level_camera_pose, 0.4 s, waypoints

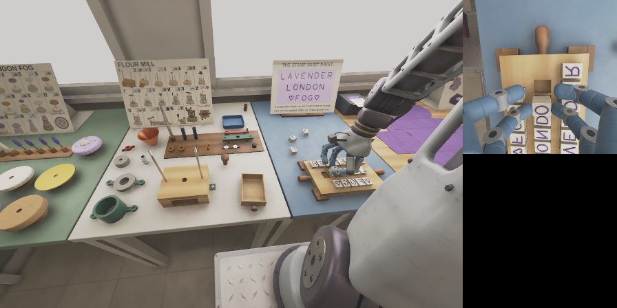R 352 428 325, -13 98 -12, -11 11 99, 33, tips 18 -25 130, 18 24 131, -18 22 147, -18 -18 147. Base. Camera 489, 0 73 68, 100 0 0
R588607331487598488489511599033t500500500i500500500m500500500r500500500 B500500500

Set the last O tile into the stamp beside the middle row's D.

R589608332487598488489511599033m500493498r500507498
